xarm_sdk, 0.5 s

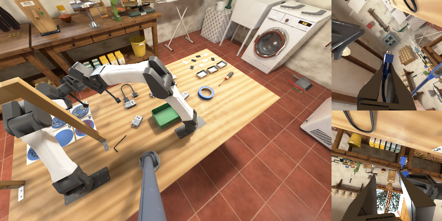R 490 42 147, 84 3 -55, -28 88 -38, 52. L 568 122 135, 26 -96 12, 80 15 -58, 14. Camera -100 -34 630, 46 -26 -85, -49 -87 0
right.set_servo_cartesian([490.2, 42.4, 147.1, -145.5, 48.2, -135.4])
right.set_gripper_position(590)
left.set_servo_cartesian([567.7, 121.7, 135.0, -78.5, 54.0, -155.3])
left.set_gripper_position(154)

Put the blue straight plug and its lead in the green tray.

right.set_servo_cartesian([502.2, 84.2, 161.9, -140.0, 46.2, -119.4])
left.set_servo_cartesian([567.7, 121.7, 135.0, -78.4, 54.1, -155.2])
left.set_gripper_position(104)
